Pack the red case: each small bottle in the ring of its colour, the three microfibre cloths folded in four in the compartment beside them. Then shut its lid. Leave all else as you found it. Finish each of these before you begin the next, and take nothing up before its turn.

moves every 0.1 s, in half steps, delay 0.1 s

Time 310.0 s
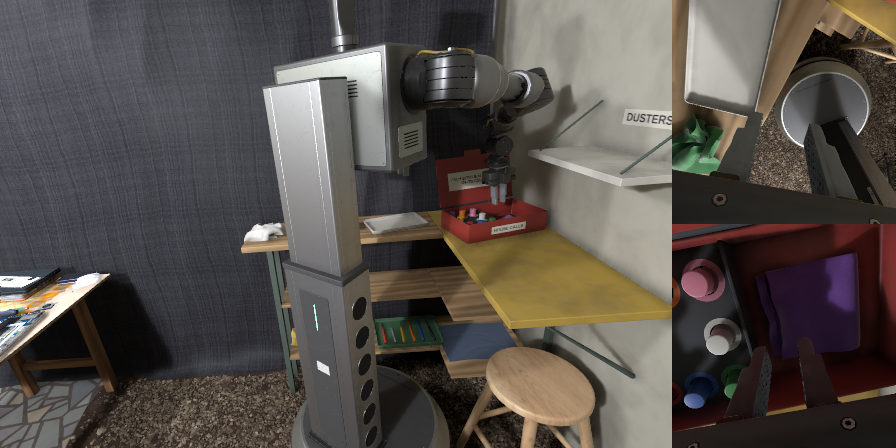C522 R646612562509600503596490527024e641517503 L557580566500600499524499403037e527481601

R479440487498488504500
R473446487498486504500
R470460484498480504500
R470470484498470504504
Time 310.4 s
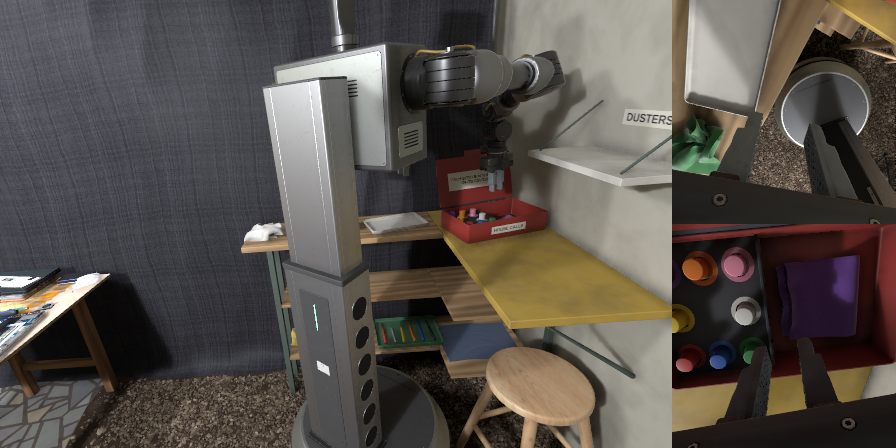C522 R641600560507600503593493536024e645508499 L557580566500600499524499403037e527481601

R466480484498466504500
R464484484498466504500
R460488483498464504500
R460488483498464504504
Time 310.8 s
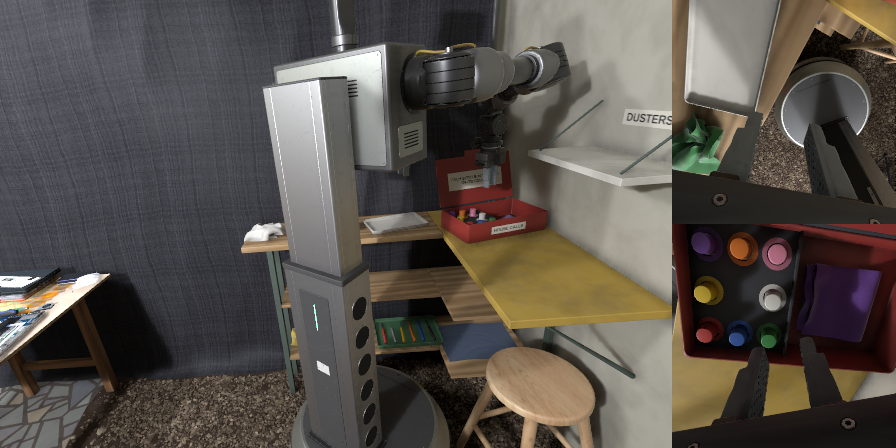C522 R633595556504600502582495557028e647503496 L557580566500600499524499403037e527481601

R458490481498464504500
R458490479498466504500
R460490479498466504500e471470541
R460492481498464504504e468470545
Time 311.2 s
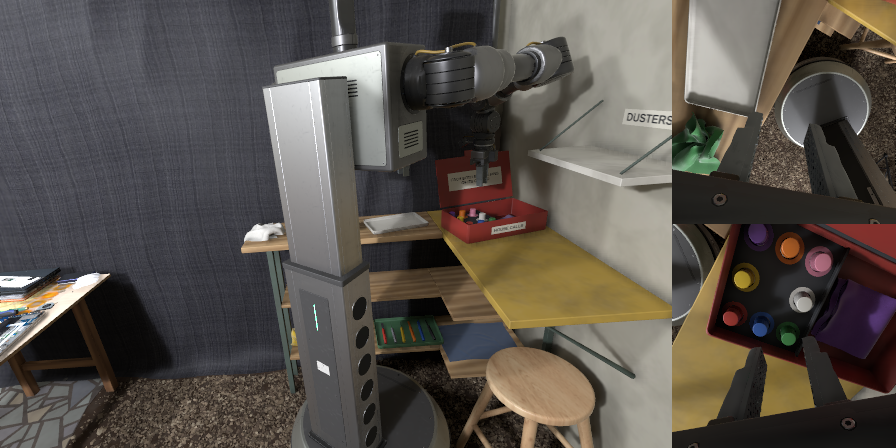C522 R624592553502600502566497575032e648500495 L557580566500600499524499403037e527481601

R462494481496464503500e468480547
R464496482498466502500e468486547
R472500483498466502500
R480502485500466502500
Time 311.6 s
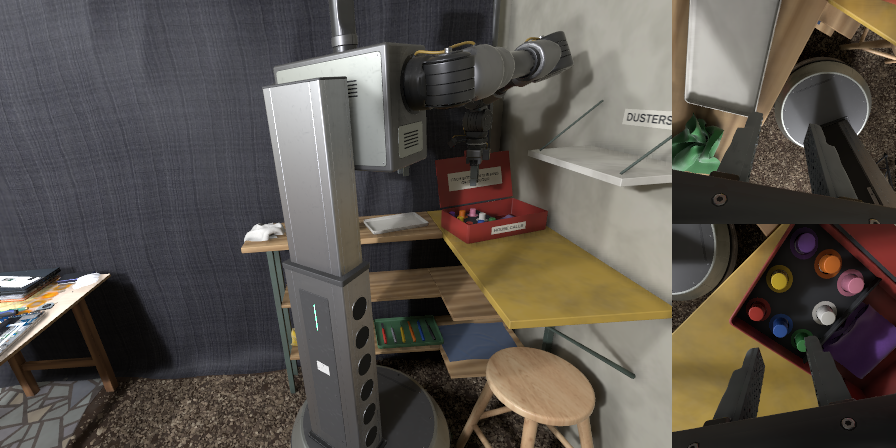C522 R616590549501600500545499589036e647497496 L557580566500600499524499403037e527481601

R484502486500464502500
R483502488500464500500
R483504488500466500500
R481504488500466500500
